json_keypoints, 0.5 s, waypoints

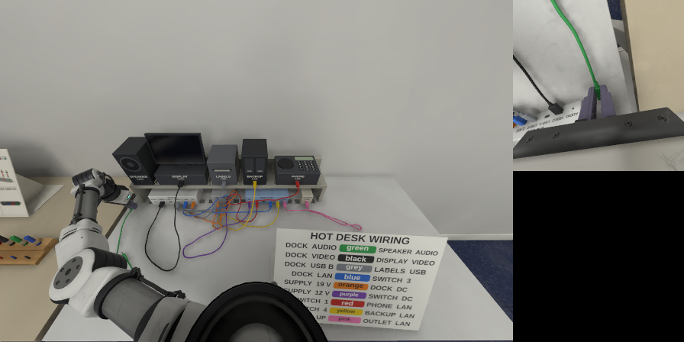R 699 547 44, 23 -3 -97, 14 99 1, 9. Base. Head 0 43. Camera 253 0 672, 73 0 -68, 0 -100 0
{"arm": {"points": [671.8, 550.7, 160.3, 697.4, 533.1, 43.5, 701.5, 561.8, 43.7]}, "base": [0.0, 0.0, 0.000], "head": [-0.001, 0.751]}

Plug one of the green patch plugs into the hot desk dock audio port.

{"arm": {"points": [669.4, 481.6, 150.2, 697.5, 471.1, 33.6, 697.5, 491.1, 33.5]}}
